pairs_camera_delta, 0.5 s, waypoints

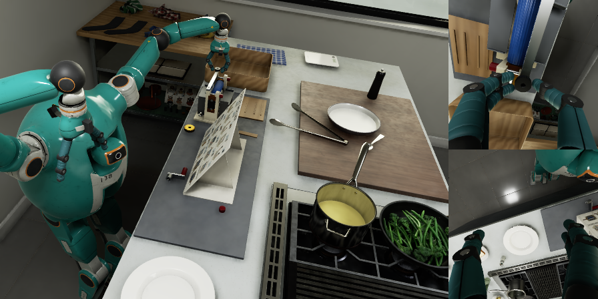R -365 24 993, -10 78 62, 42 -53 73, 126, tips 0 -75 146, 12 74 147, -12 74 147. L -32 -394 1884, -11 77 62, -99 -9 -7, 29, tips 0 24 145, 12 -23 146, -12 -22 146. Base. Camera 1078, 10 -78 -62

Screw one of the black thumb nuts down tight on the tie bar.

R: position x=+0 y=+0 z=+0 | L: position x=+0 y=+0 z=+0 rotation rx=+0.0 ry=+0.4 rz=+0.3 grip=-9 thumb thumb_x=+0 thumb_y=-5 thumb_z=+0 index index_x=+0 index_y=+4 index_z=+0 middle middle_x=+0 middle_y=+4 middle_z=+0 | base forward=+0 left=+0 turn_left=+0.0
